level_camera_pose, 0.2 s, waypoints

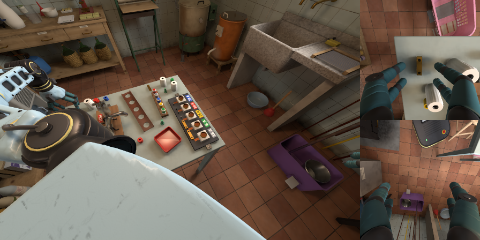R 456 293 22, 0 100 0, -54 0 84, 112, tips 19 -66 131, 19 66 131, -19 66 131, -19 -66 131. L -586 499 403, 0 100 -1, 91 1 40, 55, tips 19 35 131, 19 -36 131, -19 -36 131, -19 36 131. Base. Head 35 57. Camera 547, 0 84 54, 100 0 0
R614573255500600500446500584112t500500500i500500500m500500500r500500500 L353625351500600499591501540055t500500500i500500500m500500500r500500500 B500500500 E500500

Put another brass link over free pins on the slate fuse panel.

L353628351500600499591500540032t500488500i500512500m500512500r500488500
